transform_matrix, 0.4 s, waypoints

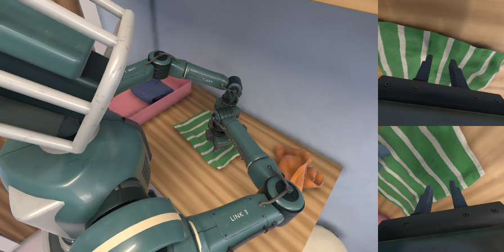R 449 58 821, 7 18 -98, -33 -92 -19, 35. L 566 146 804, -11 -1 -99, 9 -100 0, 36. Base. Camera 78 -320 1475, 38 58 -72, 85 -53 2
right matrix: 0.941 -0.332 0.073 0.449 -0.339 -0.923 0.180 0.058 0.008 -0.194 -0.981 0.821; gripper: 0.035
left matrix: 0.990 0.089 -0.108 0.566 0.089 -0.996 -0.005 0.146 -0.108 -0.005 -0.994 0.804; gripper: 0.036
base: 0.000 0.000 0.000

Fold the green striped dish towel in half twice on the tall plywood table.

right matrix: 0.987 0.046 0.156 0.418 0.043 -0.999 0.026 0.120 0.157 -0.019 -0.987 0.807
left matrix: 0.990 0.089 -0.108 0.566 0.090 -0.996 0.004 0.145 -0.107 -0.013 -0.994 0.799
